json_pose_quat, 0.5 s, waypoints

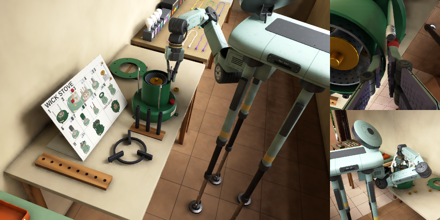R 433 202 206, -13 20 -97, -74 -67 -4, 8. Base. Camera -123 1125 959, 39 -63 -67, -80 -60 10
{"arm": {"position": [0.433, 0.202, 0.206], "rotation": [0.066, -0.907, 0.402, 0.103], "gripper": 0.008}, "base": [0.000, 0.000, 0.000]}

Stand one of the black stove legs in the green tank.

{"arm": {"position": [0.444, 0.231, 0.246], "rotation": [0.049, -0.950, 0.294, 0.095], "gripper": 0.032}}
